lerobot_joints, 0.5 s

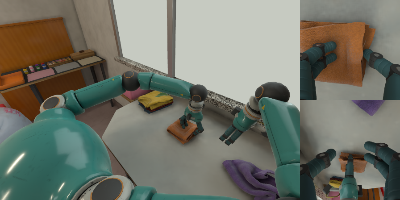R joints 115 83 -63 89 -68 87 29, 581 -263 134, 7 33 -94, -99 -9 -10, 49, tips 0 -33 145, 12 32 146, -12 33 146. L joints 136 18 -93 55 -77 88 -25, 582 -85 30, 5 12 -99, 1 -99 -12, 46, tips 0 31 145, 12 -31 146, -12 -31 146. Torso joints 275. Base. Camera 105 -405 598, 50 66 -56, 77 -64 -8
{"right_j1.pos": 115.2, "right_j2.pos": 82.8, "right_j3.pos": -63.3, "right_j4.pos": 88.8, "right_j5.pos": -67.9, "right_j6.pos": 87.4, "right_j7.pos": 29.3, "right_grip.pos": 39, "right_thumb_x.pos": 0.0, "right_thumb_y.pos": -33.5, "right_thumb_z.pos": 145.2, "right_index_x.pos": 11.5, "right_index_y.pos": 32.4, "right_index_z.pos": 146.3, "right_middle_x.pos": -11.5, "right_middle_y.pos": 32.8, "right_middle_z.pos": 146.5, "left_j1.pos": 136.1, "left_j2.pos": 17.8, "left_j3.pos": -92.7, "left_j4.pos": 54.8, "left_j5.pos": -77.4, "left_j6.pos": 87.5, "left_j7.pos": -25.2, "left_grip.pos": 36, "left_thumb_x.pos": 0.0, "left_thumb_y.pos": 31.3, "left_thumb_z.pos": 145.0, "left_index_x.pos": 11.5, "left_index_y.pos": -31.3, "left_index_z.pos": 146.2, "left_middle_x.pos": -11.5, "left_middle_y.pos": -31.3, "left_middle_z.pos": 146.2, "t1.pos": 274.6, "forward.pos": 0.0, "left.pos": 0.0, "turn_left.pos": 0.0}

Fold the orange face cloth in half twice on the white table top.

{"right_j1.pos": 115.2, "right_j2.pos": 82.9, "right_j3.pos": -63.3, "right_j4.pos": 88.8, "right_j5.pos": -67.9, "right_j6.pos": 87.3, "right_j7.pos": 29.3, "right_grip.pos": 39, "right_thumb_x.pos": 0.0, "right_thumb_y.pos": -33.5, "right_thumb_z.pos": 145.2, "right_index_x.pos": 11.5, "right_index_y.pos": 32.5, "right_index_z.pos": 146.3, "right_middle_x.pos": -11.5, "right_middle_y.pos": 32.7, "right_middle_z.pos": 146.5, "left_j1.pos": 136.1, "left_j2.pos": 18.5, "left_j3.pos": -93.1, "left_j4.pos": 55.5, "left_j5.pos": -77.6, "left_j6.pos": 88.1, "left_j7.pos": -25.3, "left_grip.pos": 21, "left_thumb_x.pos": 0.0, "left_thumb_y.pos": 21.1, "left_thumb_z.pos": 143.9, "left_index_x.pos": 11.5, "left_index_y.pos": -21.5, "left_index_z.pos": 145.4, "left_middle_x.pos": -11.5, "left_middle_y.pos": -21.7, "left_middle_z.pos": 145.5, "t1.pos": 274.6, "forward.pos": 0.0, "left.pos": -0.1, "turn_left.pos": 0.0}
